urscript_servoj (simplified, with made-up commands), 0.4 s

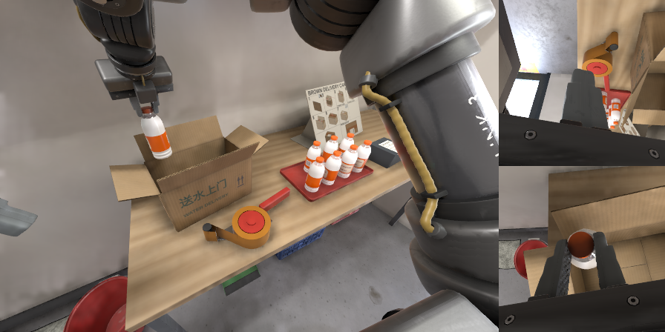R joints 138 -7 -105 72 -66 19 -22, 592 90 325, 57 20 -80, 33 -94 0, 25. L joints 131 54 -70 131 -70 54 107, 318 194 299, -1 -50 -87, 100 -1 0, 0. Torso joints 558. Base. Head -17 38. Camera 132 -23 467, 76 -23 -61, -29 -96 0
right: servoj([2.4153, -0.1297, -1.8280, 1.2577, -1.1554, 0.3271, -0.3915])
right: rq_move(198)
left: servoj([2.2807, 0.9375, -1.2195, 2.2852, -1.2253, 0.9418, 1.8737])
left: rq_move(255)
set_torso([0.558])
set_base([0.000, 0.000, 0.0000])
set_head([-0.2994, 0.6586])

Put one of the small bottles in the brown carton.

right: servoj([2.4037, -0.1349, -1.8235, 1.2726, -1.1516, 0.3093, -0.3747])
right: rq_move(255)
left: servoj([2.2822, 0.9368, -1.2199, 2.2816, -1.2272, 0.9437, 1.8712])
set_torso([0.557])
set_base([0.000, 0.000, 0.0002])
